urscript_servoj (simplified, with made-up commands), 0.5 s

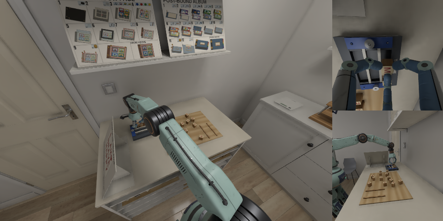R joints -14 65 42 -5 62 45, 697 156 59, 11 -3 -99, 86 -50 11, 25, tips 0 -21 132, 17 10 132, -18 10 133. Torso joints 311. Base. Camera 47 177 722, 70 -29 -65, -39 -92 0
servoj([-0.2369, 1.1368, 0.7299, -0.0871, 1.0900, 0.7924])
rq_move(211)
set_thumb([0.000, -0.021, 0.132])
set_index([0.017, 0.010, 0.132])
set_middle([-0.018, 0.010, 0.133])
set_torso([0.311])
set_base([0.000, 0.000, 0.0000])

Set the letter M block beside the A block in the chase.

servoj([-0.2342, 1.1673, 0.6899, -0.0816, 1.1196, 0.7856])
rq_move(237)
set_thumb([0.000, -0.014, 0.128])
set_index([0.008, 0.005, 0.127])
set_middle([-0.008, 0.004, 0.127])
set_base([0.000, 0.000, 0.0002])
